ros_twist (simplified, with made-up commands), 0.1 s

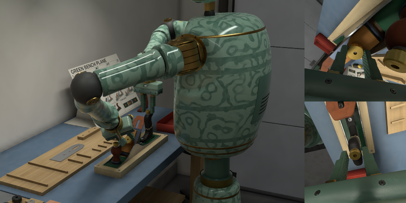R 350 -59 1035, 0 1 -100, 100 -4 0, 28. L 351 114 969, 0 -73 -69, 85 36 -38, 31. Base. Camera -441 1504 1616, 42 -86 -30, -90 -44 0

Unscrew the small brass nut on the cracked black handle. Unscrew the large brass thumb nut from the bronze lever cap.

right_twist: {linear: {x: -0.007, y: 0.000, z: 0.006}, angular: {x: 0.02, y: 0.04, z: -2.13}}
right_gripper: {position: 0.028}
left_twist: {linear: {x: 0.000, y: 0.002, z: -0.012}, angular: {x: 0.00, y: -1.04, z: -0.97}}
left_gripper: {position: 0.046}
cmd_vel: {linear: {x: 0.000, y: 0.000}, angular: {z: 0.00}}
